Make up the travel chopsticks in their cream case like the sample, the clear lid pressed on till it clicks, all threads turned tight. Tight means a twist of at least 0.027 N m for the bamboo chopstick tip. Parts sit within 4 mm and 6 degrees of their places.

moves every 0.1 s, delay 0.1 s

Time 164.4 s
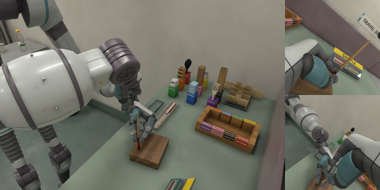C536 R487612390501600500522500598019t521530653i522586655m509554593e389564303 L499651391479535409403500523000t522455653i524431655m509445578e408649529

R453496502500490501500i499506500e477497485 L508460515510503496500
R460497502500491501500 L512464522514504494500
R470500503500493502500 L514471525516504493500
R481500502500496502500 L514478525516504493500
R490500500500498501500 L514487526517504493500
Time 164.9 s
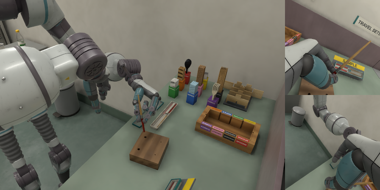C536 R465610391501600499506501600030t521523653i521594655m509554593e379563297 L505633401479557421404504528000t522455653i524431655m509445578e424640538

L515495527517504493500
L515500528516504493500
L515503528516504494500e523474521
L515505528517504493500e521474519
L515506528517504493500e520472520
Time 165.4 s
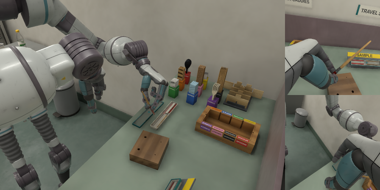C536 R464610391500600499505501600030t521523653i521594655m509554593e379564297 L513633417483581444407506537000t522455653i524431655m509445578e438625551

L515507528517504493500e519471519
L514509528517504493500e517473517
L514510528516503493500e515474515
L514512528516503493500e514474513
L515513527517504493500e513476512
